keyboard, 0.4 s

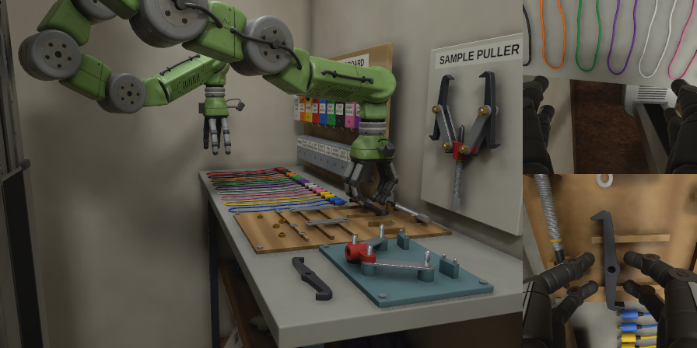R 249 227 901, 0 100 0, -97 0 -23, 30, tips 18 -23 146, 18 23 146, -18 23 146, -18 -22 146. L -137 140 1200, 0 100 0, 31 0 -95, 126, tips 18 74 147, 18 -74 147, -18 -74 147, -18 74 147. Base. Camera 259, 0 18 98, 100 1 0

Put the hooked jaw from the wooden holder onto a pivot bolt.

R> d1 f8 x9 index 0 2 1 middle 0 1 1 ring 0 -1 1
